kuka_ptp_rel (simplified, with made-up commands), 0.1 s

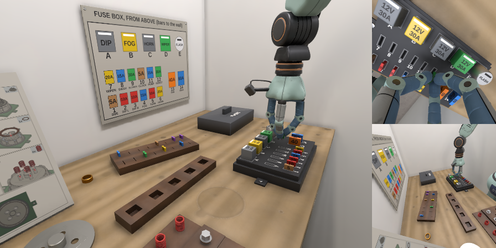R joints 44 15 128 11 32 43, 252 -260 80, 1 0 -100, -12 -99 0, 2, tips 0 -12 146, 6 5 145, -7 5 145. Torso joints 273. Base. Camera 241 308 282, 44 -84 -31, -89 -45 -4

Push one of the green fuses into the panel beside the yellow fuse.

PTP_REL {A1 0.15, A2 0.71, A3 0.25, A4 0.24, A5 -0.89, A6 0.30}
GRIP(0.0)
